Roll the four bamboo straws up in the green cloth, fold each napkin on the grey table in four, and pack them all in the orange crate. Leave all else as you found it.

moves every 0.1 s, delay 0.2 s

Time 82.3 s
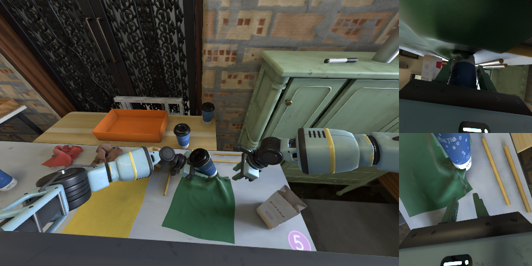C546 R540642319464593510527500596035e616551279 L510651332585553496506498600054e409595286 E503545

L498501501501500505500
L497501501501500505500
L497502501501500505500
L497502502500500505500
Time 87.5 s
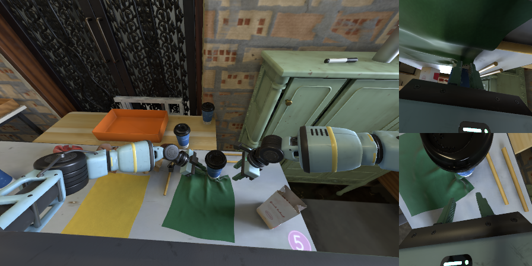C546 R540638320464593510527500596055e616550279 L508653333572570497507497600017e410585293 E503545

R495463510500496501500 L499499499
R483482508500491501500 L496497496e495494501
R475495507500487502500 L494498495
R473497507500485502500 L494496496500500500503
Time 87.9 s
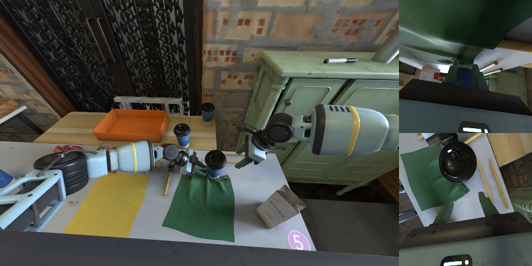C546 R539620325463593509523500597059e618541278 L508653333572570497507497600031e410584293 E503545

R473497506500485502500 L494497494
R473497506500486502500 L494496494
R474497506500486502500e478505514 L494496495
R475497506500486502500e477504514 L494497496
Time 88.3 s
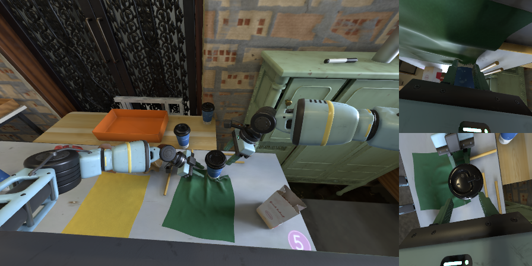C546 R527619328460592500501500600059e610544284 L505651330571570497507497600034e407582293 E503545

R481498505500490501500 L496497496
R491500502 L498499498500500500504
R498499500501499501500
hold
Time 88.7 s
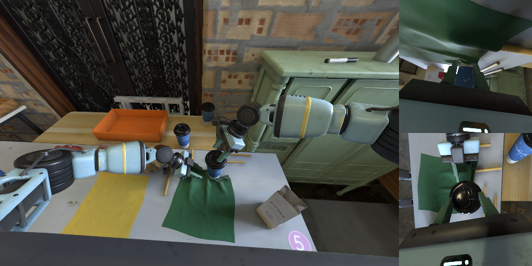C546 R518618330459591493484500599059e601546289 L503649328571570498507497600034e404581292 E503545

R501500500500500500500
hold
hold
L500500500500500500503
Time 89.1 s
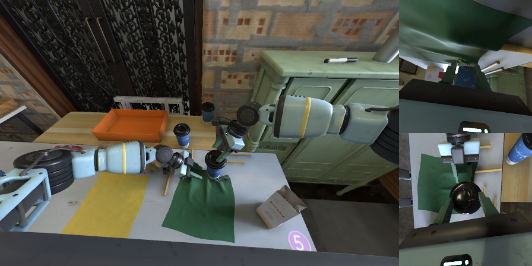C546 R518618330458591493484500599059e601546289 L503650328571570498507496600038e403581292 E503545

hold
R500500500500500500492
R498503499 L506504499499500501500
R495507497 L515512496497499501500
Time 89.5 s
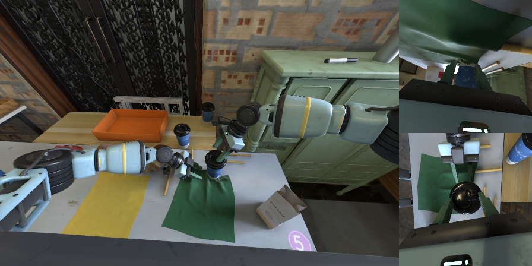C546 R518618330458591493484500599059e601546289 L503650328571570497507496600041e403581292 E503545

R495509496 L515514496497499501500
R498508498 L507512498
R499505500 L501506500
hold
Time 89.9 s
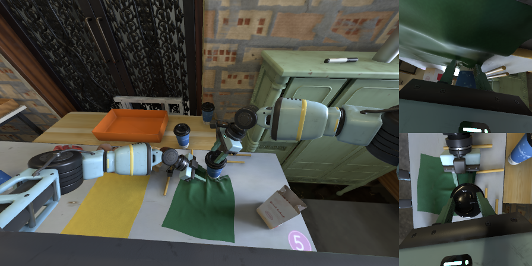C546 R516620329458591493484500599051e600547290 L508654327571571496506500600041e408583293 E503545

R500501500
hold
hold
R500503500 L500502500
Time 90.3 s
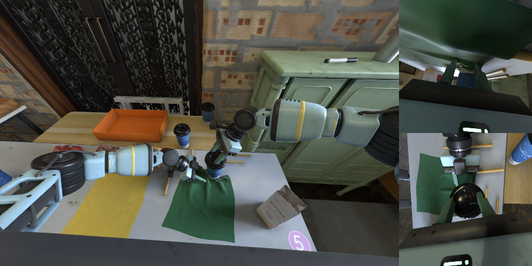C546 R516621329458591493484500599051e600548290 L508655327571571496506500600041e409584293 E503545

R500505500 L500503500
L500503500
hold
hold
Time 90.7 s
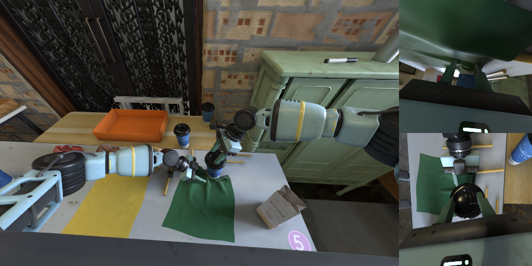C546 R516621329458590493484500599051e600548290 L508656327570571496506500600041e409584293 E503545

hold
hold
hold
L500499502
